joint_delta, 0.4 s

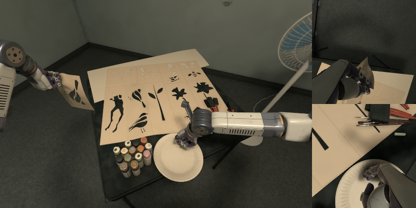R joints 64 50 -97 116 58 -62 143, 431 -120 49, -8 70 -71, 35 -65 -68, 35, tips 21 44 80, 22 95 126, 7 94 125, -10 40 66, -22 39 60. L joints 46 41 -15 95 44 -101 172, 654 374 299, 87 -24 -44, 37 -31 88, 0, tips 14 -42 126, 25 -49 125, 4 -51 121, -10 -40 65, -21 -39 58. Torso joints 664. Base. Head -5 48. Camera 126 -6 664, 67 -6 -74, -9 -100 0

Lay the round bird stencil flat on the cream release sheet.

R499500491489505514492516t500500501i493520493m490510499r500500501l500500500 L503498497497498499500500t502492498i498504499m501504498r500500500l501500499 B500500500
